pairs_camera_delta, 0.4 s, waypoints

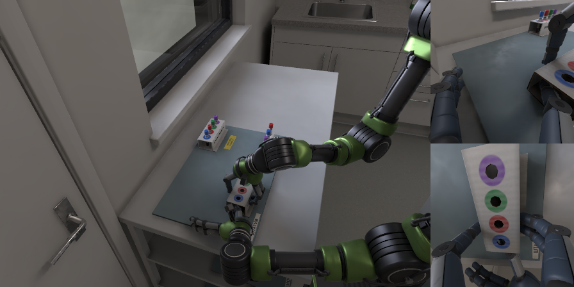R 87 164 924, -9 72 69, 91 35 -24, 60, tips 0 -41 145, 12 36 147, -12 36 146. L 0 218 897, -49 -19 85, 86 -29 43, 126, tips 0 75 146, 12 -74 147, -12 -74 147. Base. Camera 778, -5 -76 -65

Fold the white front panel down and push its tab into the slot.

R: position x=+0 y=+1 z=+2 rotation rx=+0.6 ry=-0.8 rz=+1.0 grip=-15 thumb thumb_x=+0 thumb_y=+7 thumb_z=-1 index index_x=+0 index_y=-4 index_z=-1 middle middle_x=+0 middle_y=-3 middle_z=+0 | L: position x=+1 y=+8 z=+7 rotation rx=-2.4 ry=-0.9 rz=+1.7 thumb thumb_x=+0 thumb_y=-1 thumb_z=+0 | base forward=+0 left=+0 turn_left=+0.0
